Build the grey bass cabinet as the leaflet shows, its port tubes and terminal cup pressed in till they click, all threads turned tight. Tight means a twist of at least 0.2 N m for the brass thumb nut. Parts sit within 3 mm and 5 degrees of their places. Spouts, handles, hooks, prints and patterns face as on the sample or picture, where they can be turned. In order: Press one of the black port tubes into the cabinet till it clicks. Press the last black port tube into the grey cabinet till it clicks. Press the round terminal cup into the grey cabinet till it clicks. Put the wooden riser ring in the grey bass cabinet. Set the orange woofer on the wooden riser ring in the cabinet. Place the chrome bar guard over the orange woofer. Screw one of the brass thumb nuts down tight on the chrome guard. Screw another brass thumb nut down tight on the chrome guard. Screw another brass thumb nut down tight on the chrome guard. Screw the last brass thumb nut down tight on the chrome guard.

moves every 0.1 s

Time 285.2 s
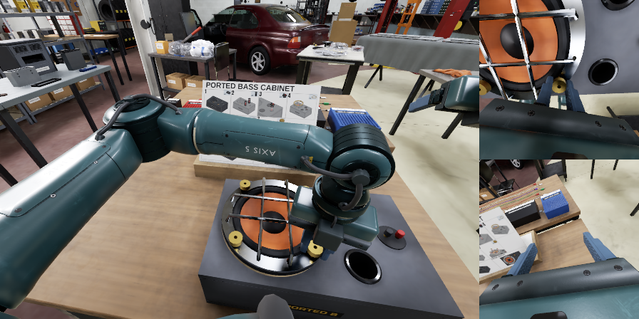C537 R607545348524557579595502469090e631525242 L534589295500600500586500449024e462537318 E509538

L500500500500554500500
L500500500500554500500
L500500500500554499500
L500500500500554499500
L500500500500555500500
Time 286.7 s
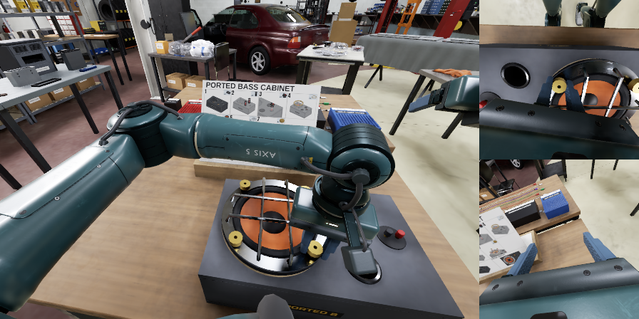C537 R607545348524557579595502469090e631525242 L534589295500600500410500544024e462539318 E509538

L500500500500553499500
L500500500500555500500
L500500500500553500500
L500500500500545500500
L500500500500534500500
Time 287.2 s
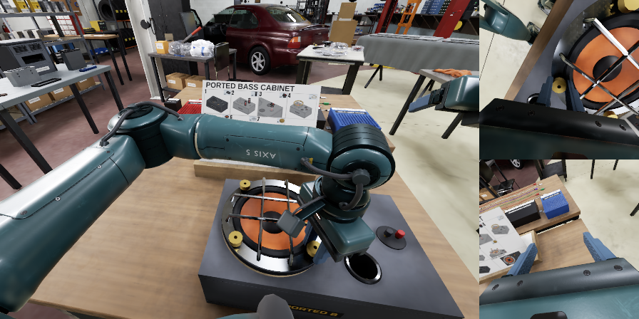C537 R607545348524557579595502469090e631525242 L534590295500600500476500597024e462540318 E509538

L500500500500519500500
L500500500500507500500
hold
hold
L500500500500500500510
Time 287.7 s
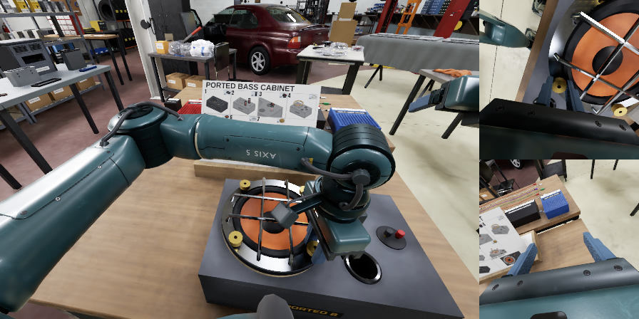C537 R607545348524557579595502469090e631525242 L534590295500600500493500600024e462540318 E509538

hold
hold
hold
L500500500500493500500
L500500500500480500500
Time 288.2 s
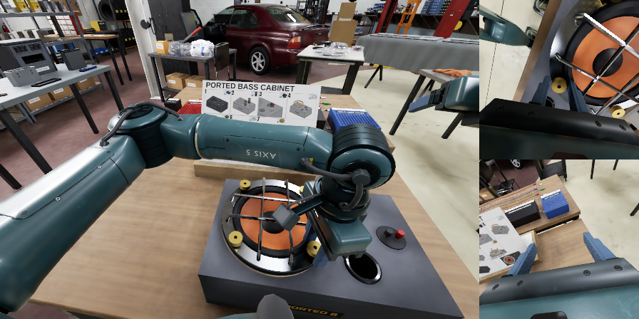C537 R607545348524557579595502469090e631525242 L534590295500600500489500599034e462540318 E509538

L500500500500465500500
L500500500500454500500
L500500500500448500500
L500500500500446500500
L500500500500446500500
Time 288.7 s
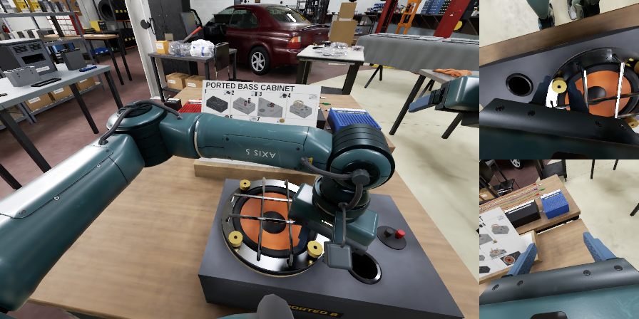C537 R607545348524557579595502469090e631525242 L534590295500600500413500549034e462539318 E509538

L500500500500446500500
L500500500500447500500
L500500500500446500500
L500500500500446501500
L500500500500446501500
